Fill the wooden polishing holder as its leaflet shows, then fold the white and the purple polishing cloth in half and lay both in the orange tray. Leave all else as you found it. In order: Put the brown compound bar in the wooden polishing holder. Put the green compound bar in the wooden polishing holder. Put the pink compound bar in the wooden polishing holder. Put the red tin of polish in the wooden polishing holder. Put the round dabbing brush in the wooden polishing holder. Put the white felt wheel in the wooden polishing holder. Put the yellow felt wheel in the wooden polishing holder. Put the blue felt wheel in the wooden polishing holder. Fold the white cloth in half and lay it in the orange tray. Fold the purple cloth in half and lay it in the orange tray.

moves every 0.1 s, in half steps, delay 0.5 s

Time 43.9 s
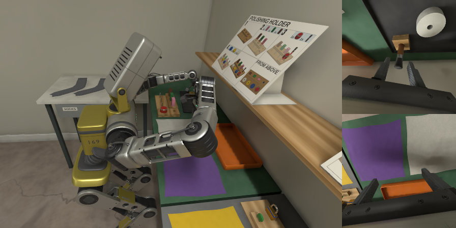C534 R541623409500600500478500598110e526579339 L576647518557579478536500593044e474621531

hold
hold
hold
hold
L500478500500500500490
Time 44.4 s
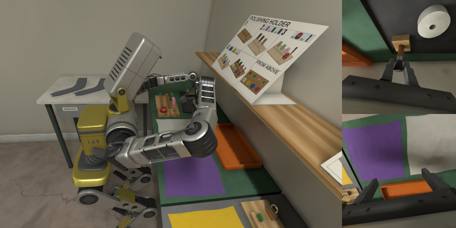C534 R541623409500600500478500598110e526579339 L577648518558579478536499593020e475622530

L494456499
L465450488500504500500
L433460479500508500500e447486526
L410476472500512500500e424490534
L398488467500514500500
L395492465499516502500
L393492464499516502500
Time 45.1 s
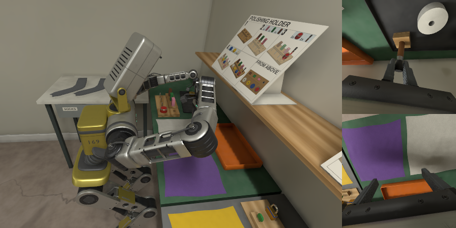C534 R541623409500600500478500598110e526579339 L577644518557579478536500593019e476620530

L393494464500514500500
L393496464500514500500
L395496465499516502500
L403500467499518502500
L430514477
